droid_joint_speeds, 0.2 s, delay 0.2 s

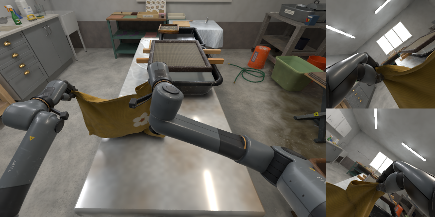R joints 49 30 -55 110 -17 -72 72, 632 37 1124, 71 10 -70, 70 9 71, 0, tips 16 41 124, 24 53 125, 6 51 126, -13 48 121. L joints 3 37 4 116 20 -39 20, 640 377 1047, 67 -2 -74, -74 0 -67, 0, tips 16 -46 122, 24 -56 126, 6 -45 124, -13 -47 121. Torso joints 661. Base. Head 0 42. Camera 134 0 1422, 74 0 -67, 0 -100 0

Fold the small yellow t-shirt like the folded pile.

[-0.24, 0.00, -0.17, 0.14, -0.31, -0.06, 0.11, 1.00, 0.000, 0.000, 0.000, 0.000, 0.000, 0.000, 0.000, 0.000, 0.000, 0.000, 0.000, 0.000, -0.30, -0.12, 0.00, 0.09, -0.08, 0.21, -0.06, 1.00, 0.000, 0.000, 0.000, 0.000, 0.000, 0.000, 0.000, 0.000, 0.000, 0.000, 0.000, 0.000, 0.000, 0.000, 0.000, 0.00, 0.00, 0.00]
